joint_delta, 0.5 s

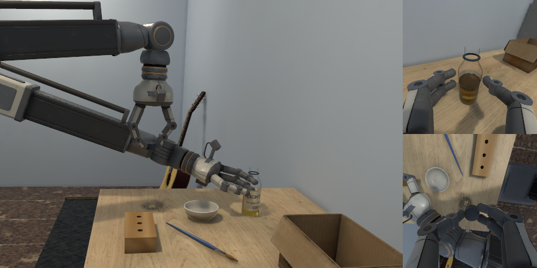R joints -22 97 204 0 -97 -169, 626 58 177, 0 0 -100, -98 -18 0, 20, tips 0 -17 144, 12 20 146, -12 20 146. L joints 0 71 234 92 -31 -11, 868 43 67, 81 -52 -26, -53 -85 1, 48, tips 0 32 145, 12 -33 146, -12 -33 146. Torso joints 615. Camera 562 -820 350, 20 97 -17, 98 -19 6

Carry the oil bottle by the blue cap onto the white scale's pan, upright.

R500500500500500500485t500505498i500498500m500497499 L500500500500500500491t500498501i500503501m500508501
